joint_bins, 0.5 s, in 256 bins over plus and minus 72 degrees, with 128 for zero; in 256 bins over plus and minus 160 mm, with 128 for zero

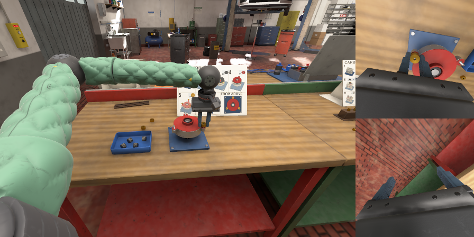R joints 114 78 -99 107 -81 102 -151, 661 -560 223, 0 0 -100, 0 100 0, 110. L joints 104 54 -101 116 -83 86 -87, 692 242 108, 0 0 -100, -53 85 0, 23. Torso joints 622. Head 31 32. Camera 139 44 503, 72 43 -54, 51 -86 -1

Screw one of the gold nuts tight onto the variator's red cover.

128 128 128 128 128 128 128 255 127 128 130 128 128 129 27 0 127 128 128
